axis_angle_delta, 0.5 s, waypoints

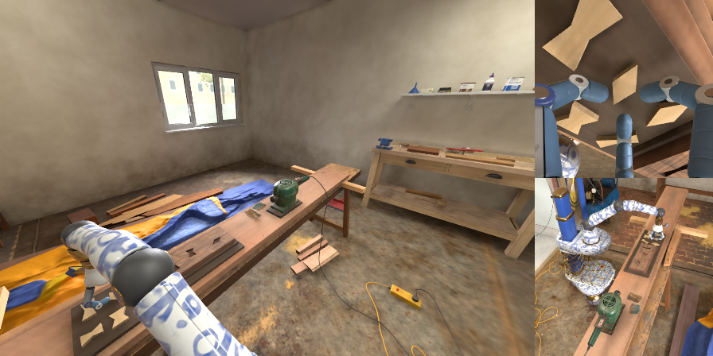R 633 112 98, -4 -4 -100, 26 -96 3, 36, tips 0 -26 131, 23 13 132, -22 13 132. Base. Head -49 23. Camera 1 81 685, 60 -69 -39, -75 -66 0

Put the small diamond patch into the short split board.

position: 0.0 0.0 -1.1; gripper: 3.5; thumb: 0.0 0.2 0.1; index: -0.1 -0.1 0.1; middle: 0.1 -0.1 0.1
